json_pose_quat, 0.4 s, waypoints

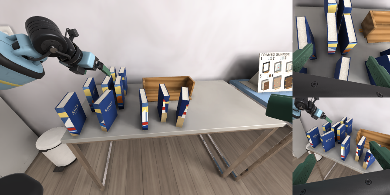R 371 -92 419, 56 77 -29, 83 -53 19, 110. L 572 391 281, 68 9 -72, 14 -99 0, 110. Base. Head 20 35. Camera 215 29 469, 77 27 -58, 33 -94 0
{"right": {"position": [0.371, -0.092, 0.419], "rotation": [0.216, -0.676, -0.434, -0.555], "gripper": 0.110}, "left": {"position": [0.572, 0.391, 0.281], "rotation": [0.023, -0.926, -0.064, -0.371], "gripper": 0.110}, "base": [0.000, 0.000, 0.000], "head": [0.341, 0.618]}

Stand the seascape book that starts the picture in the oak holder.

{"left": {"position": [0.571, 0.449, 0.285], "rotation": [0.079, -0.896, -0.183, -0.397]}}
